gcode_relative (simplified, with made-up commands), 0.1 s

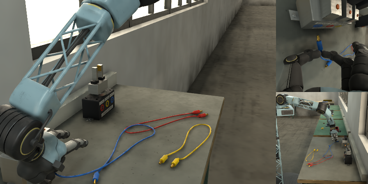R 727 -136 48, -3 -65 -76, -43 -68 59, 0, tips 0 -15 159, 30 103 172, 0 8 159, -30 102 172. Camera 499 535 514, 1 -94 -34, -100 -1 0

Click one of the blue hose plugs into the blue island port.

G91 G1 X4.3 Y-3.9 Z-1.2
